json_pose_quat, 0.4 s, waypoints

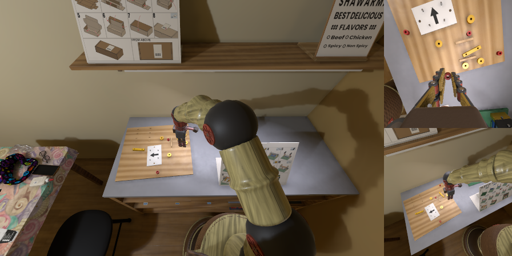R 510 377 152, 3 1 -100, 99 10 3, 16. Base. Camera 51 214 932, 60 13 -79, 22 -98 0
{"arm": {"position": [0.510, 0.377, 0.152], "rotation": [0.007, 0.669, 0.743, 0.013], "gripper": 0.016}, "base": [0.000, 0.000, 0.000]}

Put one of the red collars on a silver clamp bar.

{"arm": {"position": [0.598, 0.247, 0.167], "rotation": [0.014, 0.674, 0.739, 0.014], "gripper": 0.000}}
